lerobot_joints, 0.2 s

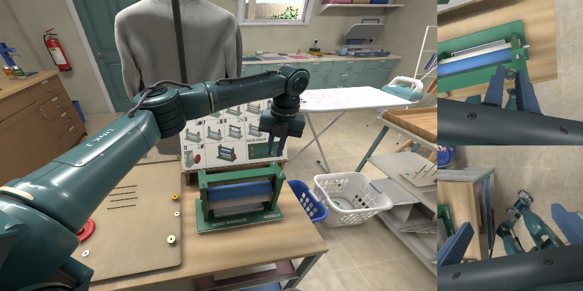R joints 120 71 -92 121 -67 108 -83, 337 -300 355, 0 0 -100, -69 -72 0, 110. L joints 93 7 -85 59 91 -96 -125, 556 25 247, -1 0 -100, 6 -100 0, 16. Torso joints 431. Base. Head 21 36. Camera 111 31 574, 75 29 -59, 36 -93 0
{"right_j1.pos": 120.3, "right_j2.pos": 71.3, "right_j3.pos": -91.8, "right_j4.pos": 121.2, "right_j5.pos": -67.1, "right_j6.pos": 107.7, "right_j7.pos": -82.8, "right_grip.pos": 100, "left_j1.pos": 93.0, "left_j2.pos": 7.4, "left_j3.pos": -85.3, "left_j4.pos": 59.5, "left_j5.pos": 90.5, "left_j6.pos": -96.2, "left_j7.pos": -124.6, "left_grip.pos": 15, "t1.pos": 431.1, "forward.pos": 0.0, "left.pos": 0.0, "turn_left.pos": 0.0, "pan.pos": 21.4, "tilt.pos": 36.5}

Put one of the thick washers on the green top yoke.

{"right_j1.pos": 120.3, "right_j2.pos": 71.3, "right_j3.pos": -91.8, "right_j4.pos": 121.2, "right_j5.pos": -67.0, "right_j6.pos": 107.6, "right_j7.pos": -82.8, "right_grip.pos": 100, "left_j1.pos": 92.9, "left_j2.pos": 3.9, "left_j3.pos": -85.5, "left_j4.pos": 53.8, "left_j5.pos": 89.6, "left_j6.pos": -95.7, "left_j7.pos": -128.8, "left_grip.pos": 0, "t1.pos": 431.1, "forward.pos": 0.0, "left.pos": -0.3, "turn_left.pos": 0.0, "pan.pos": 21.4, "tilt.pos": 36.5}
